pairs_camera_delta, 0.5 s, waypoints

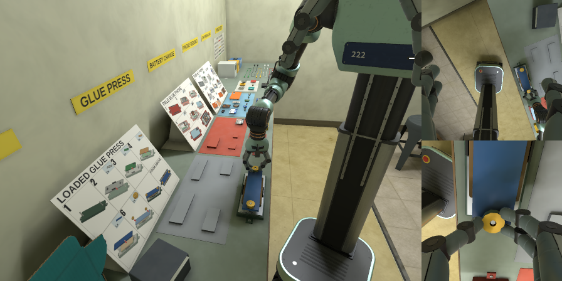R 186 112 966, 6 85 52, -99 0 11, 19, tips 0 -18 145, 12 18 146, -12 18 146. L 165 -96 285, 6 86 51, -78 -28 56, 126, tips 0 75 145, 12 -74 147, -12 -74 147. Base. Camera 663, -5 -86 -51

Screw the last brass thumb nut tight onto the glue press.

R: position x=-2 y=+0 z=-1 rotation rx=+3.4 ry=+54.5 rz=+33.1 grip=-15 thumb thumb_x=+0 thumb_y=+13 thumb_z=-5 index index_x=+0 index_y=-11 index_z=-4 middle middle_x=+0 middle_y=-10 middle_z=-4 | L: position x=+0 y=+0 z=+0 | base forward=+0 left=+0 turn_left=+0.0
